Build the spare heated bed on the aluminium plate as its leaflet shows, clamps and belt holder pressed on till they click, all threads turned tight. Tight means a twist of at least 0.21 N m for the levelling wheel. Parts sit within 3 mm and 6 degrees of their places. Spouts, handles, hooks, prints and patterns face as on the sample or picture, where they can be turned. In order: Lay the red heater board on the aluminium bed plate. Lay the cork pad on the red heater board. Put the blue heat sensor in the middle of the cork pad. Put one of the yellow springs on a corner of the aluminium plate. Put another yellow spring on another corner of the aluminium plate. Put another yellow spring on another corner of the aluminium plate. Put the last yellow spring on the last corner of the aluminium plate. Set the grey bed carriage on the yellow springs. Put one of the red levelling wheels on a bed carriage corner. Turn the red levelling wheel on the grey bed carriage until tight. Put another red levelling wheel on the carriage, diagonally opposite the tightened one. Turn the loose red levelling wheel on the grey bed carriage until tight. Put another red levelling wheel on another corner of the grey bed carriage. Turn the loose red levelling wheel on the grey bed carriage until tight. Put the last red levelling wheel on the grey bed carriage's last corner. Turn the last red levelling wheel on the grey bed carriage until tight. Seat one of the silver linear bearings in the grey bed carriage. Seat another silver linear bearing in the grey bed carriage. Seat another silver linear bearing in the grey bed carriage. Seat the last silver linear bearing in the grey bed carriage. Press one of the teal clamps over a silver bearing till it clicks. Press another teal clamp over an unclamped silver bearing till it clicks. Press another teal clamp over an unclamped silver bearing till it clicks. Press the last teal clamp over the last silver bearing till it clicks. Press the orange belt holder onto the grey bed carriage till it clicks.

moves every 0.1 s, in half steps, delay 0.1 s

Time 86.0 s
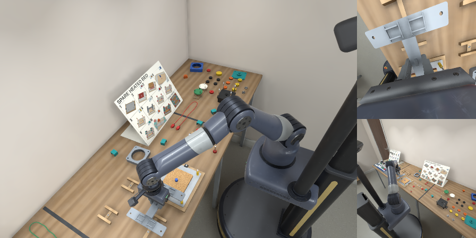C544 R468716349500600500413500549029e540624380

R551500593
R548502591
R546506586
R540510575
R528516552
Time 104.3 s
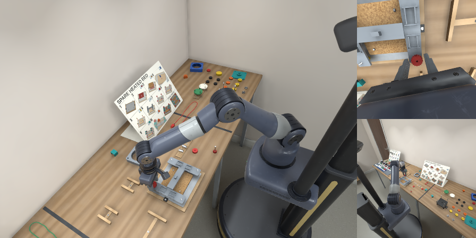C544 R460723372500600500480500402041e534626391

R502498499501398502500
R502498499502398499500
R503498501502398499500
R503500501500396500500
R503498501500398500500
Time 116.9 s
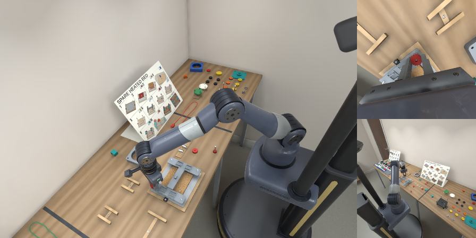C544 R460723372500600500443500582028e534627391

hold
hold
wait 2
R503496501500500500510
R503496501500500500509
hold
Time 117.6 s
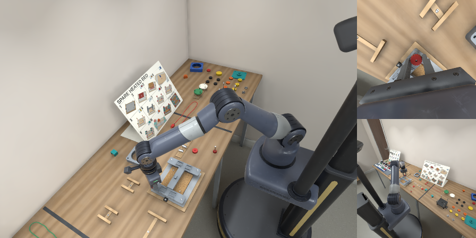C544 R460723372500600500452500588036e534627391

hold
R503500501500476500500
R503500501500432500500
R503498501500400500500
R502498499501392502500
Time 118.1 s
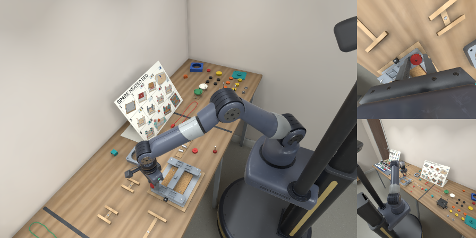C544 R460723372500600500426500567037e534627391

R502498499501390502500
R503498501500390500500
R503498501500390500500
R503498501500390500500
R503498501503390501500
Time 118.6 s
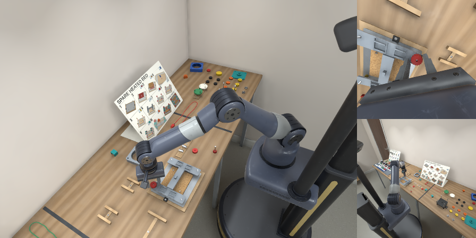C544 R460723372500600500404500471037e534626391

R501498502501390502500
R502498499500390500500
R503498501502392499500
R503498501502390499500
R503498501500390500500
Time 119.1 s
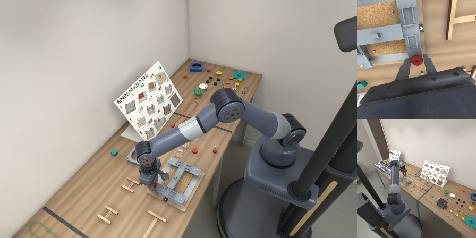C544 R460723372500600500476500403037e534626391

R503498501500390500500
R502498499501390502500
R502498499501390502500
R503498501500390500500
R503498501502390499500
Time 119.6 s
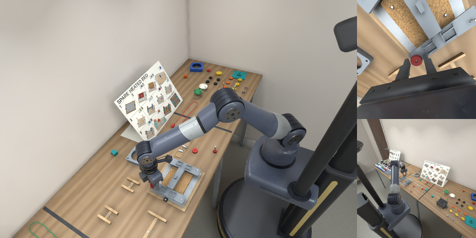C544 R460723372500600500571500430037e534626391

R501498502503390501500
R502498499501388502500
R503498501500390500500
R503498501500390500500
R503498501500390500500
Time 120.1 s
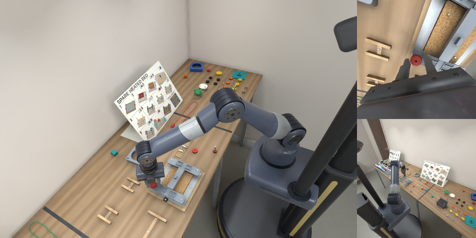C544 R460723372500600500597500526037e534626391

R503498501501390502500
R503498501501390502500
R503498501503390501500
R502498499502390499500
R502498499500416500500
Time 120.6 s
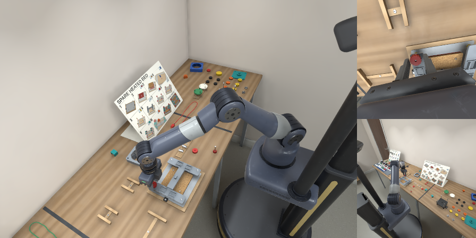C544 R460723372500600500527500596037e534626391

R501498502500458500500
hold
hold
R503500501500500500463
hold
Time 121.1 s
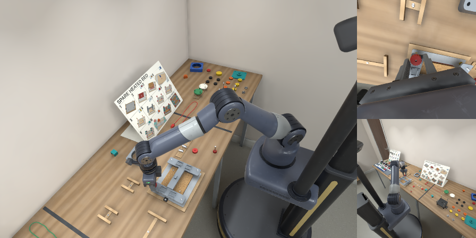C544 R460723372500600500499500600037e534627391

R502498499
hold
hold
hold
R503498503500524500500
R503498503498568501500
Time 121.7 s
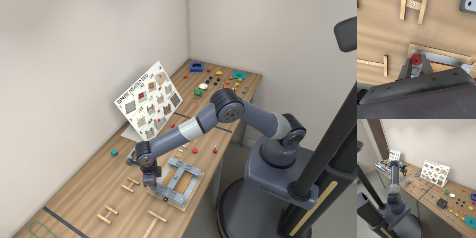C544 R460723372501600500501500600028e534627391

R503498503498600501500
R503498503498610501500
R503498503498612501500
R503498503498610501500
R503498503498610501500
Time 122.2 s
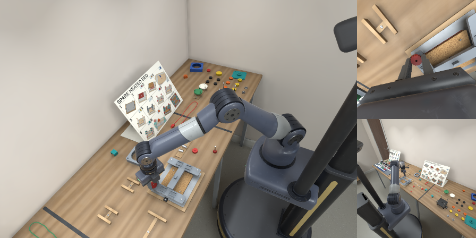C544 R460723372500600500581500559028e534627390

R503496503498610501500
R503496503500612500500
R504496505500614500500
R504496505500610500500
R504496505500612500500
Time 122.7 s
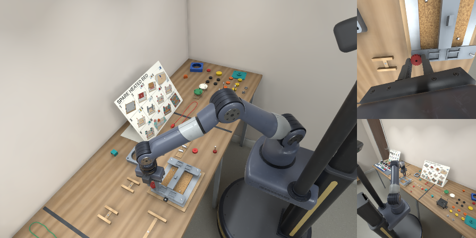C544 R460723372500600500592500461028e534627391

R506496504500612500500
R506496504498610501500
R506496504498610501500
R506496504499612498500
R505496502499610498500
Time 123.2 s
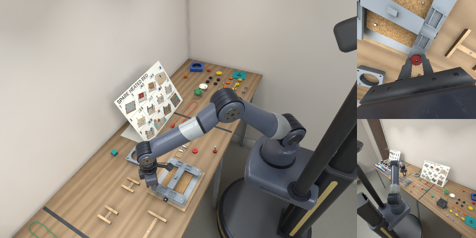C544 R460723372499600500514500401028e534626391

R505496502497612499500
R505496502497612499500
R505496502497612499500
R505496502497612499500
R505496502498612501500
